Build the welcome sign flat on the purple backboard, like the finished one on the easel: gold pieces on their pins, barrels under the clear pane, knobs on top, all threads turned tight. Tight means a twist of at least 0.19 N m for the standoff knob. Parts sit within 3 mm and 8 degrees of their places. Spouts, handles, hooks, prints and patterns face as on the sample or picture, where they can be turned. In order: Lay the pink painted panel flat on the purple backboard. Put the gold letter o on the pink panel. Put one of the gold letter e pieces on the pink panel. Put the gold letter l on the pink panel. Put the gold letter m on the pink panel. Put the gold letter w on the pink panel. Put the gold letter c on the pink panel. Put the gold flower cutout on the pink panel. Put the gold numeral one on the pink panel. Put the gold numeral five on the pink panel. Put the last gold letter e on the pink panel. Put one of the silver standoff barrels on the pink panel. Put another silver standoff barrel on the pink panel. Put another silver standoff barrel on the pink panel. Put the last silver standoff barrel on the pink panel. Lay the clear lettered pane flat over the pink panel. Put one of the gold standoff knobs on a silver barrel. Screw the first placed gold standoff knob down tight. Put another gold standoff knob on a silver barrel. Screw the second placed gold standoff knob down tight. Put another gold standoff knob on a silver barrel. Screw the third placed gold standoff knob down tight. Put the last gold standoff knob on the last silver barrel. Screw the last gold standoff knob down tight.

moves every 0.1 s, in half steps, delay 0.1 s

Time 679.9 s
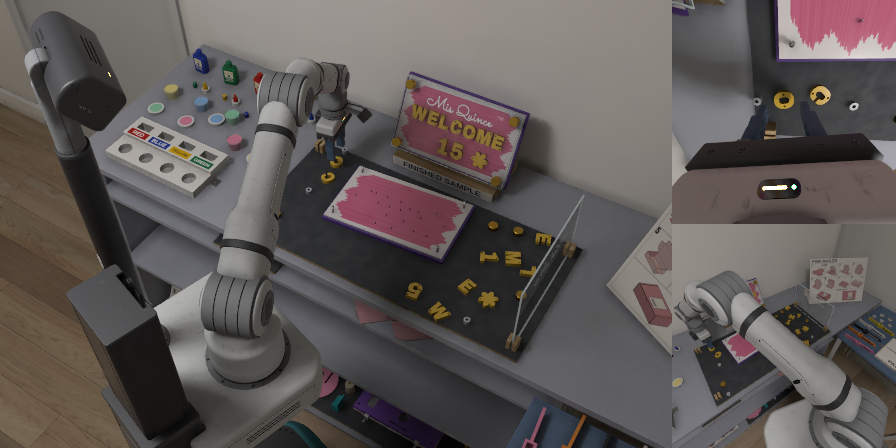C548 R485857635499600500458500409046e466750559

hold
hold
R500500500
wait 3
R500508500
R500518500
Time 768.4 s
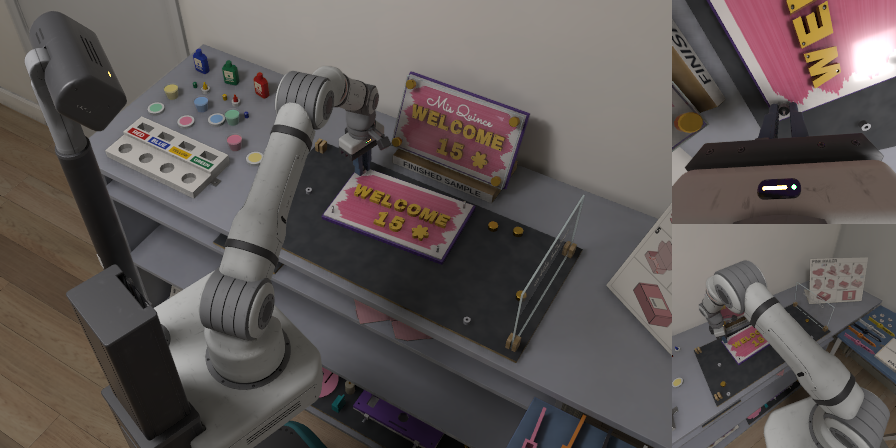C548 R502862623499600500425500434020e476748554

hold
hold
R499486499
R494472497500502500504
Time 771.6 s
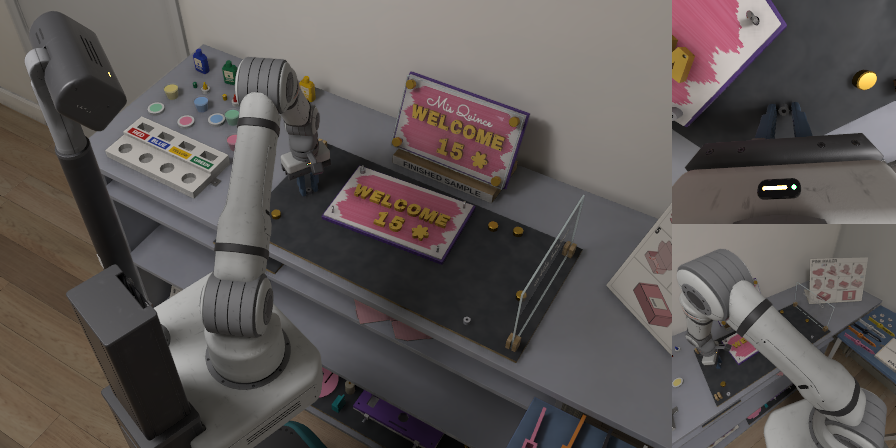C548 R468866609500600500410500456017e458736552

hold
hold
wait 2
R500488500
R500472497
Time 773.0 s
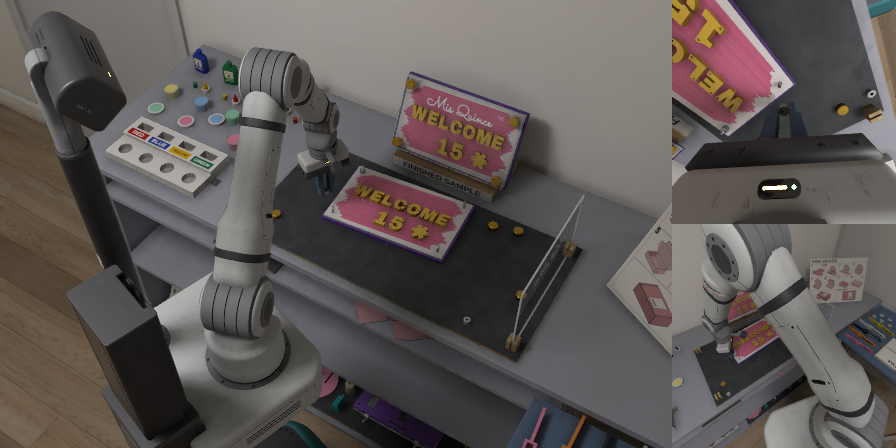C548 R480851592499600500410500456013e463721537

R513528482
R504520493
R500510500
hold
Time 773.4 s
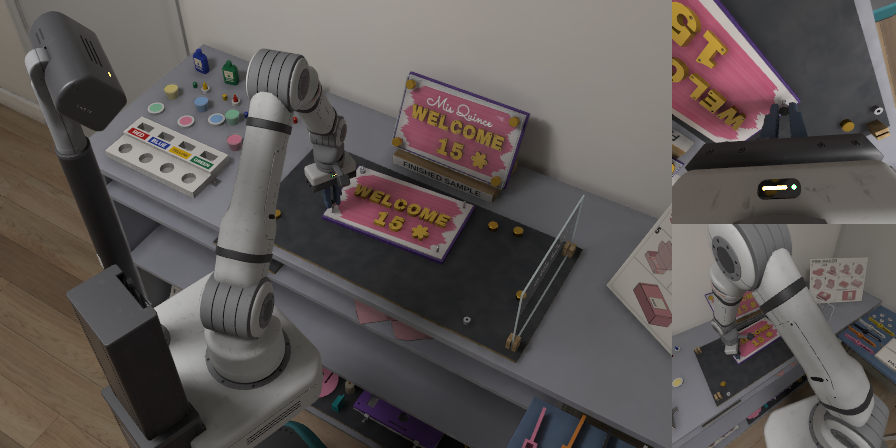C548 R483856588500600500410500456013e466722538

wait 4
R500500500
hold
hold
hold
R499502499
R499504499
R500506500
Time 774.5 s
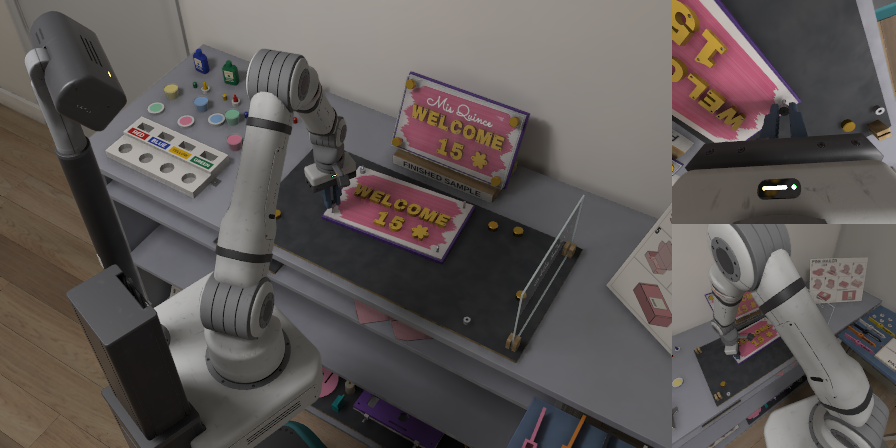C548 R483857589500600500410500456013e466723538

R500506500
R500508500
R500510500
R500512500
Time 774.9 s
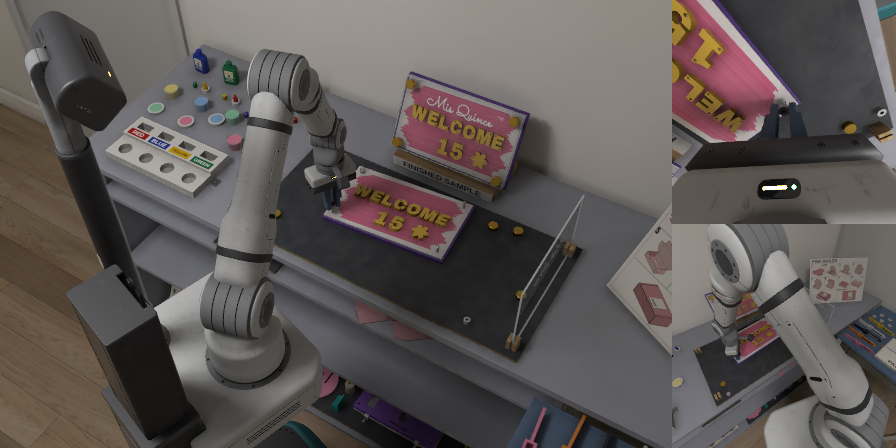C548 R483858589500600500410500456013e466724539

R500512500
R499510499
R500510500
R500510500
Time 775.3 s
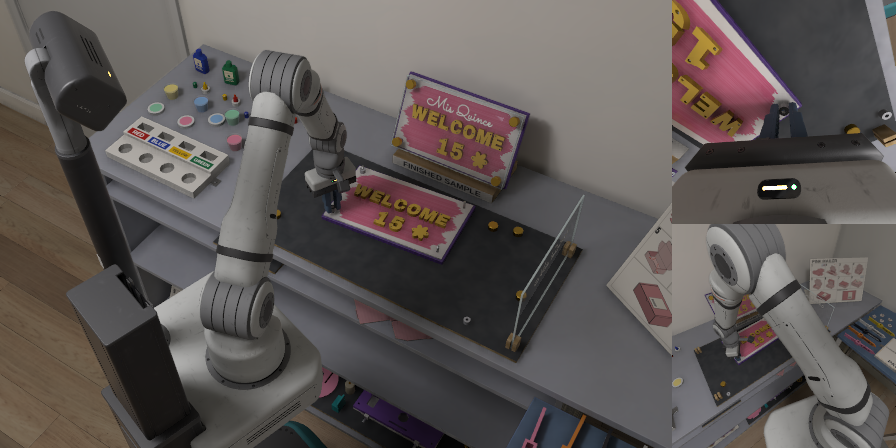C548 R483861589500600500410500456013e467725540

R500508500
hold
R500502500500500500510
hold
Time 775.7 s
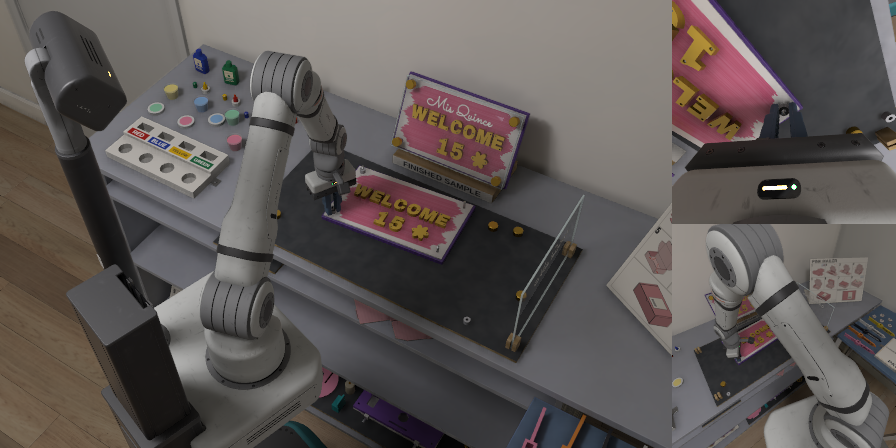C548 R483862589500600500410500456013e467726541

hold
hold
hold
hold
R499488499
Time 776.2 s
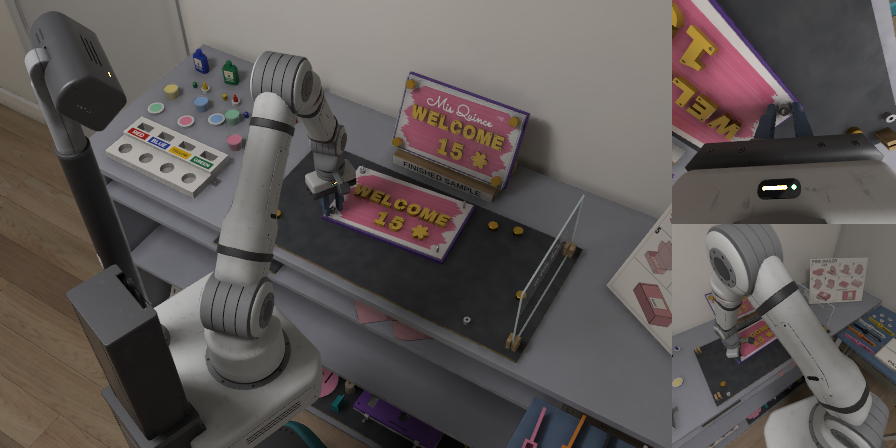C548 R483863589500600500410500456023e467726542

R497472497500500500505
R487452496
R470440492
R438446485
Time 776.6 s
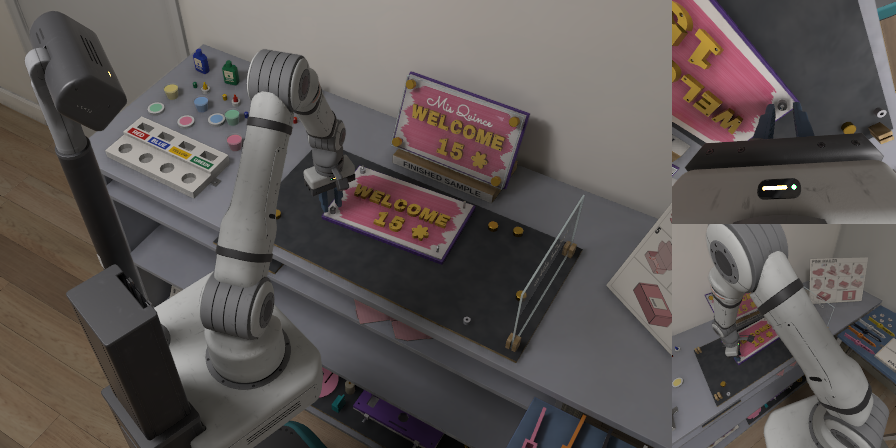C548 R482857588500600500410500456028e466722538

R410460476
R394478471
R390492470500500500500
R392506471
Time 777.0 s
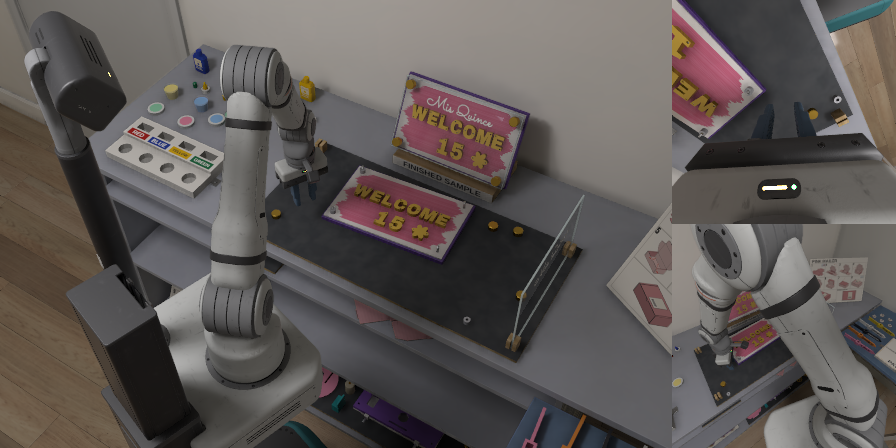C548 R464848584500600500410500456028e455714531

R400518474
R425534480
R454546487
R479542495
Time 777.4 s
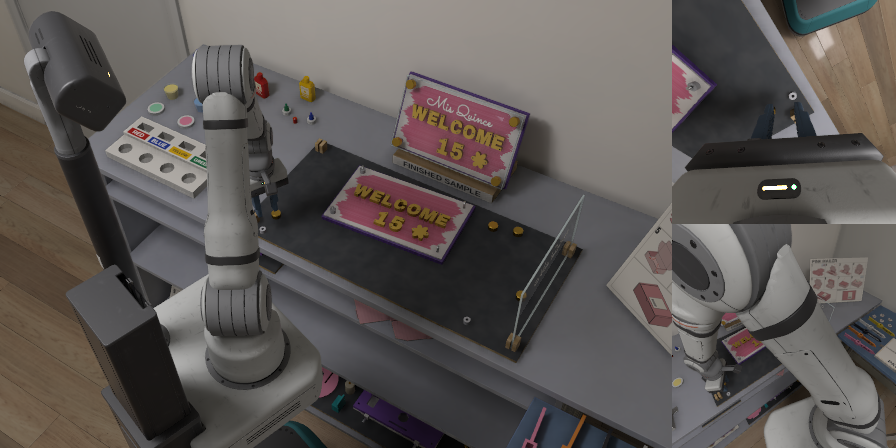C548 R443852578500600500410501456028e443714532

R494526500
R500512500
R500504500
hold
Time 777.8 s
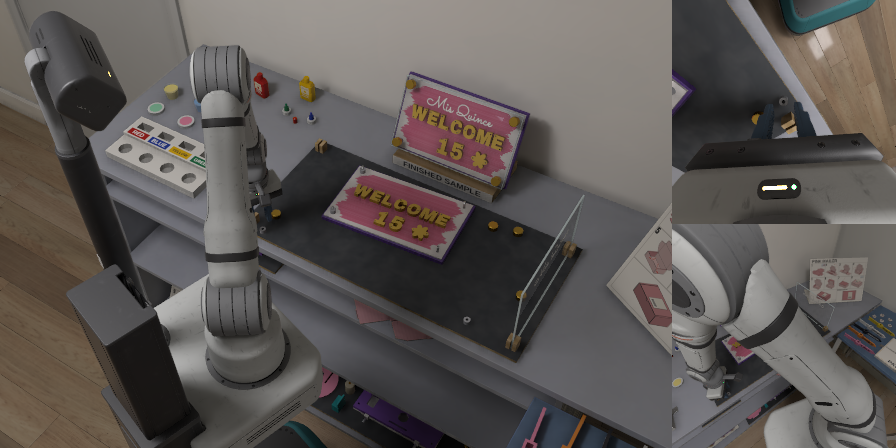C548 R441858578500600500410500456028e442717536

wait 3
R500500500
hold
hold
R500510500
R500520500
R500528500
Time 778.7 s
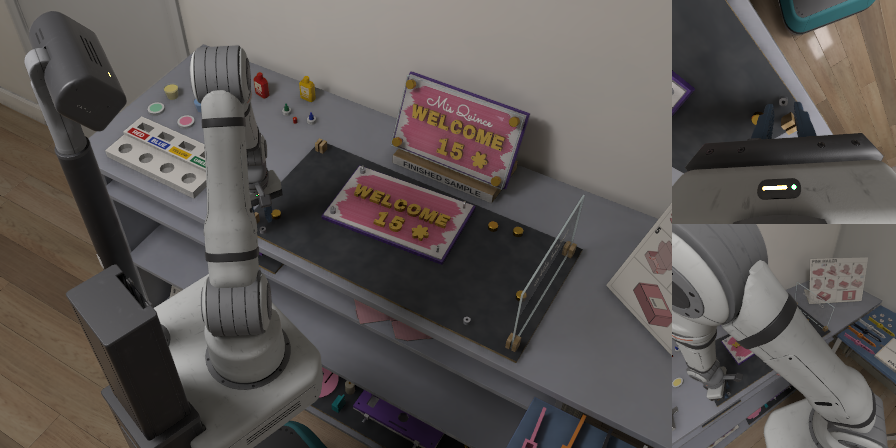C548 R441859578500600500410500456028e442718537

R500532500
R500526500
R500514500500500500479
R500506500
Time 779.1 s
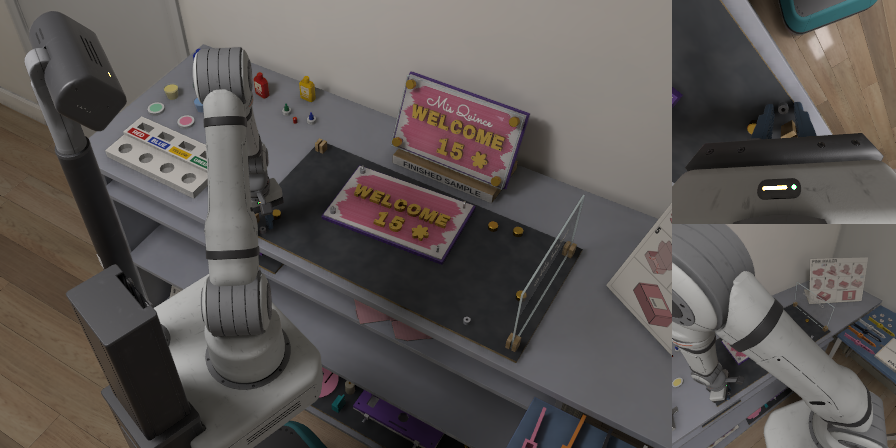C548 R441865578500600500410500456028e442722541

R500502500
hold
hold
hold
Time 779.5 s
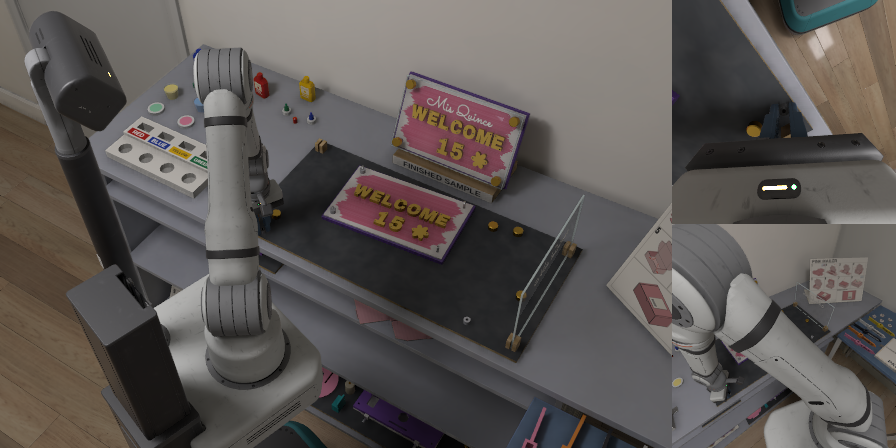C548 R441866578500600500410500456013e442723542

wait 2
R501488499
R504472499
R523454495
R547444491
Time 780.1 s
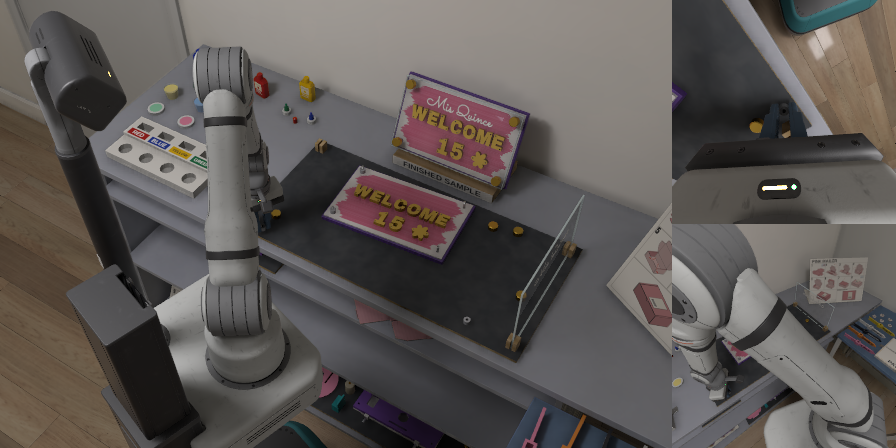C548 R442862577500600500410500456013e442721540

R578450483
R604464478
R618476475
R621482475
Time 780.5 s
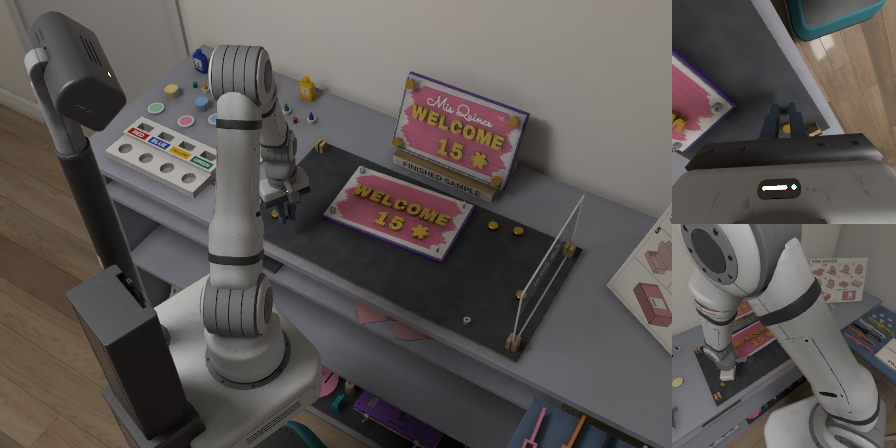C548 R460853574499600500410500456013e451713531

R621488472
R622492474
R623494475
R622496474
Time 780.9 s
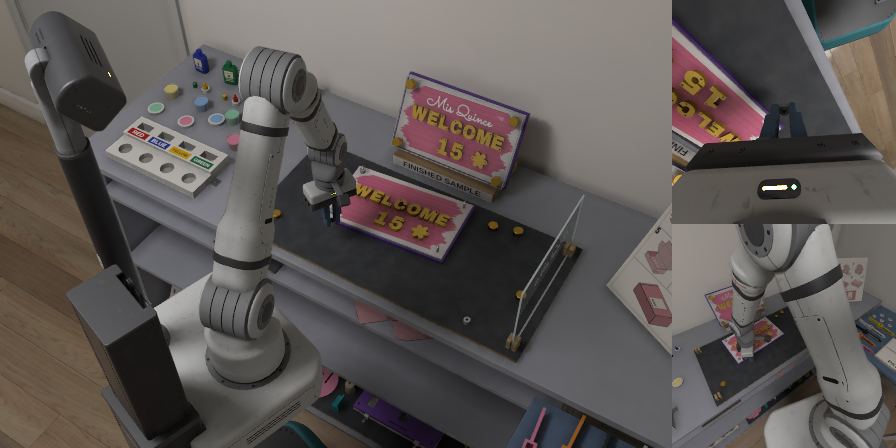C548 R486850568499600500410499456013e466712525

R622500474
R621502475
R622504477
R622504477
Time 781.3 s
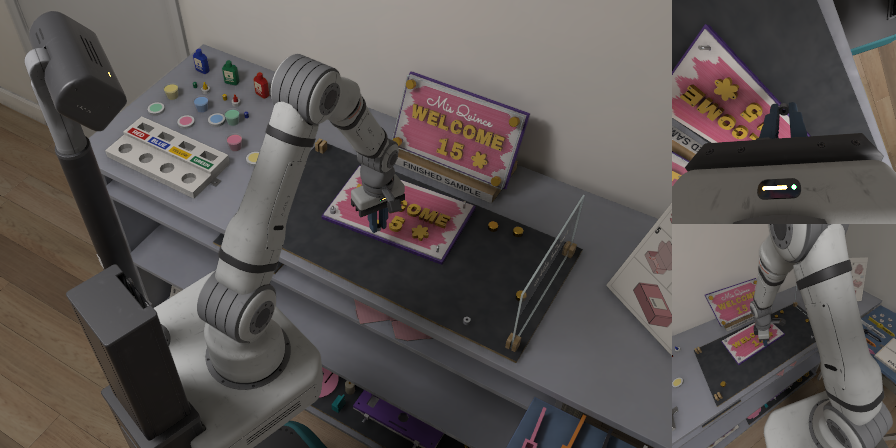C548 R512850562499600500410500456013e480714521

R615508475
R605512476
R584518483
R561522488
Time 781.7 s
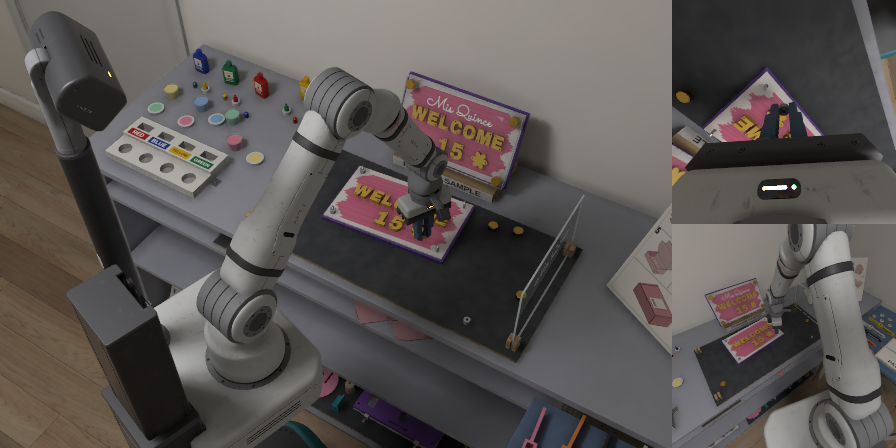C548 R534851557500600500410500456013e493720518

R535522494
R514518497
R501512499
hold
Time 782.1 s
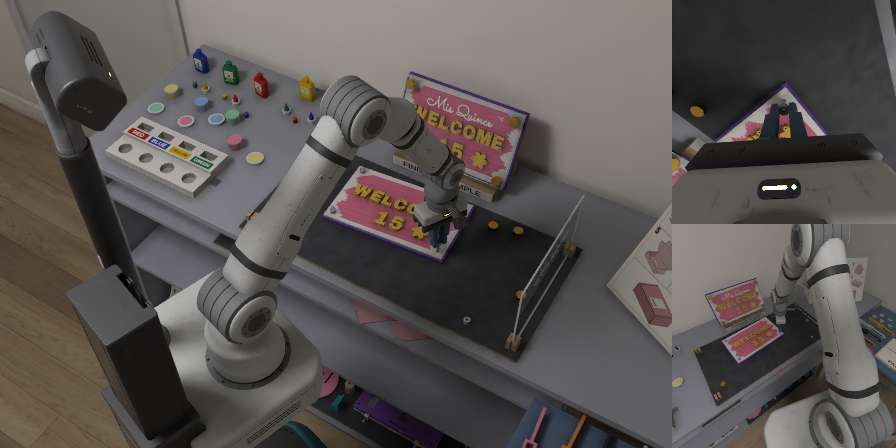C548 R543856555500600500410500456013e499725518

hold
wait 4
R500500500
R500502500
R500504500
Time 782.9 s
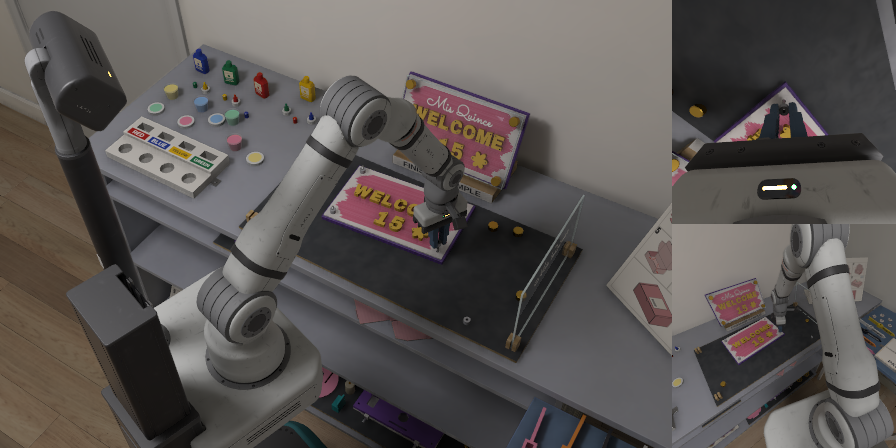C548 R543857555500600500410500456013e499725518

R500504500
R500506500
R500510500
R500510500
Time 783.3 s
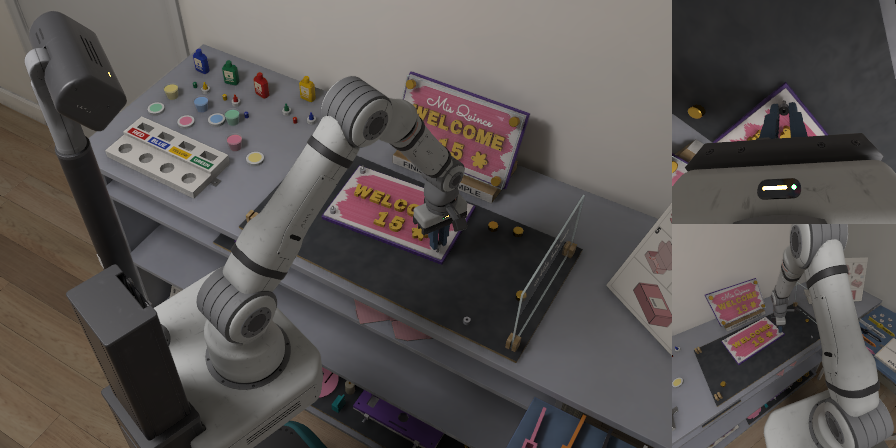C548 R543858555500600500410500456013e500726519

R500510500
R500510500
R500510500
R500510500
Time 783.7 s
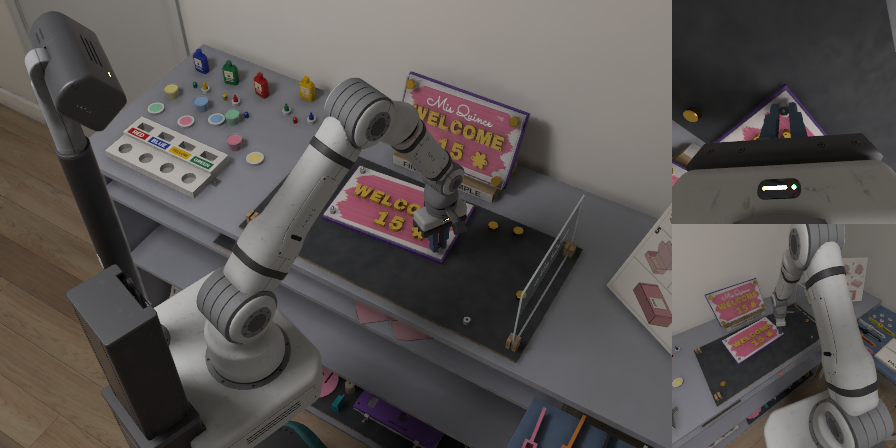C548 R543860555500600500410500456013e501727520

R500510500
R500508500
hold
R499502499500500500510
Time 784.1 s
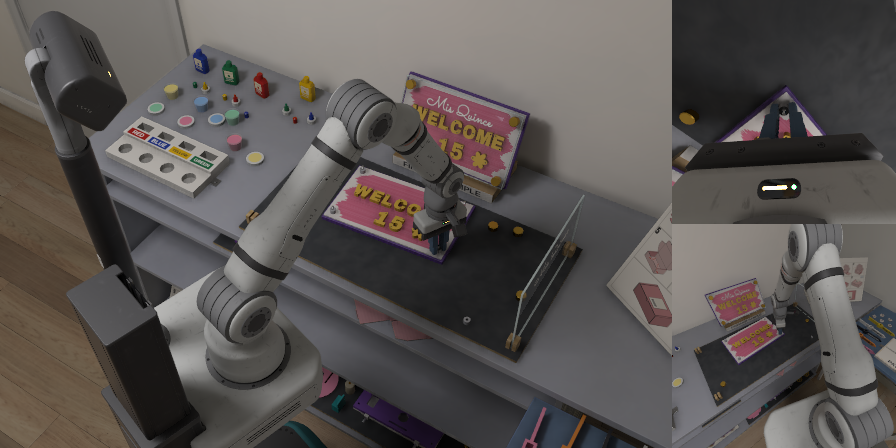C548 R543862555500600500410500456013e502729520

hold
hold
hold
hold
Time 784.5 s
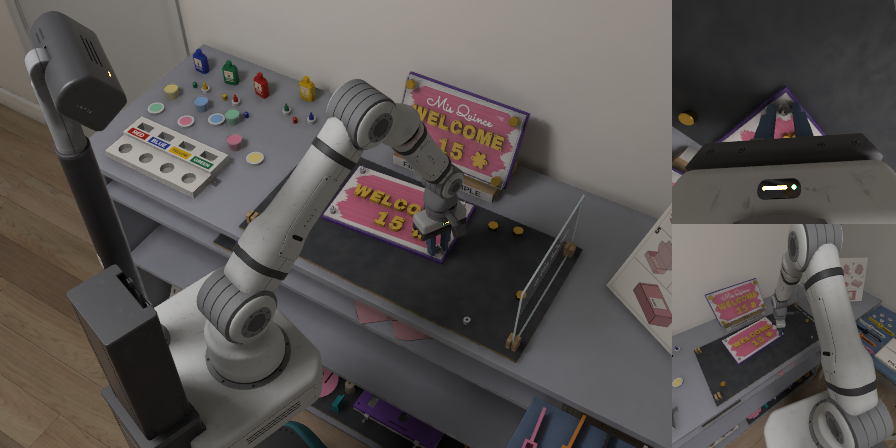C548 R543862555500600500410500456023e502729521

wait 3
R500488500
R501474496500500500505
R505462479
R511456456
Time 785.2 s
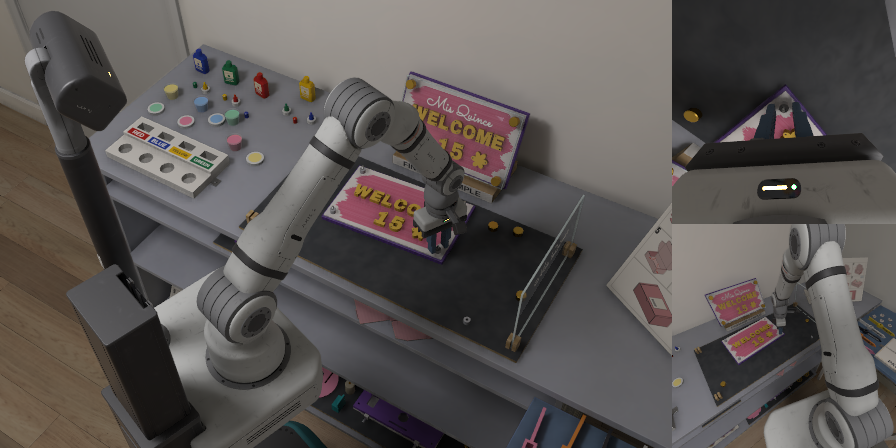C548 R543859555500600500410500456023e501727519

R518462427
R526474403
R529486392
R529494389500500500500
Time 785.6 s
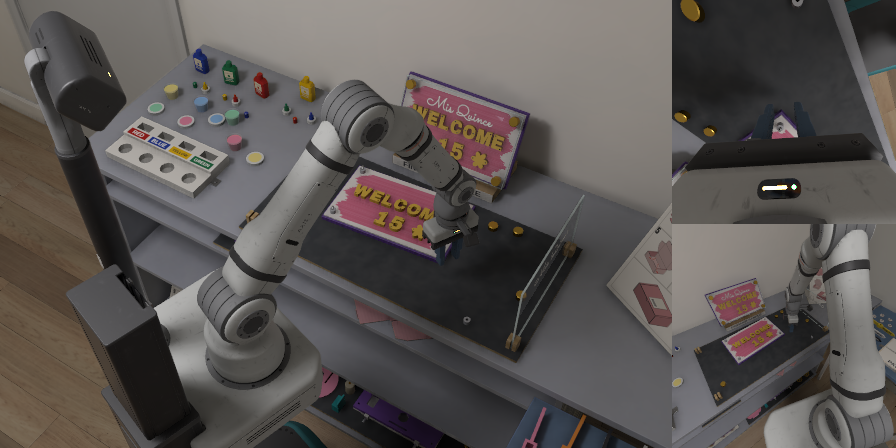C548 R547852537500600500410500456028e500720509

R527502390
R526508397
R520518417
R514528439
